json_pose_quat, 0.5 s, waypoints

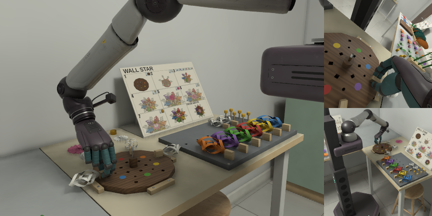R 490 298 22, -1 0 -100, -100 0 1, 12, tips 16 33 124, 24 60 125, 6 61 125, -10 43 57, -22 42 51. Base. Camera -92 581 339, 74 -62 -24, -65 -76 -3
{"arm": {"position": [0.490, 0.298, 0.022], "rotation": [0.006, 0.706, -0.708, -0.004], "gripper": 0.012, "thumb": [0.016, 0.033, 0.124], "index": [0.024, 0.060, 0.125], "middle": [0.006, 0.061, 0.125], "ring": [-0.010, 0.043, 0.057], "little": [-0.022, 0.042, 0.051]}, "base": [0.000, 0.000, 0.000]}

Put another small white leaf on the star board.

{"arm": {"position": [0.490, 0.287, 0.075], "rotation": [0.006, 0.694, -0.720, -0.004], "gripper": 0.025, "thumb": [0.016, 0.027, 0.125], "index": [0.024, 0.067, 0.125], "middle": [0.006, 0.067, 0.125], "ring": [-0.010, 0.040, 0.062], "little": [-0.021, 0.039, 0.058]}}
